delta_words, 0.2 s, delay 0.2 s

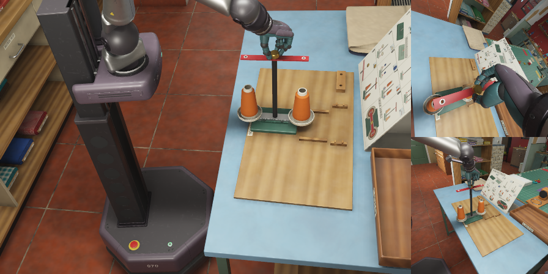R 103 889 1150, -1 100 0, 81 1 59, 21, tips 15 28 124, 24 63 126, 6 65 125, -10 40 61, -21 40 55. Base. Camera 1186, -8 73 68, 99 11 0

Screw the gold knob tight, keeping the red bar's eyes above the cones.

R right 0 cw 41 close 15t503514496i498492498m500495498r500501496l500501497 B500500500
